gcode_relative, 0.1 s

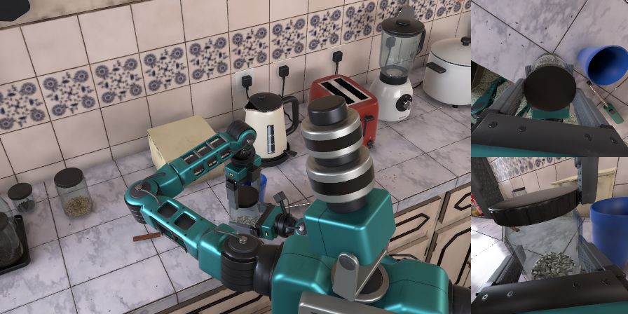R 411 357 58, 17 97 -18, 98 -18 -2, 90. L 409 344 144, 0 -2 -100, 92 -38 0, 84. Camera -541 2 1060, 74 28 -61, 33 -94 -4

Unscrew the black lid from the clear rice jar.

T1 G91 G1 X0.0 Y0.0 Z0.0 A0.0 B0.0 C0.0 S80.1
T2 G91 G1 X0.0 Y0.0 Z0.0 A0.0 B-0.1 C10.7 S74.4
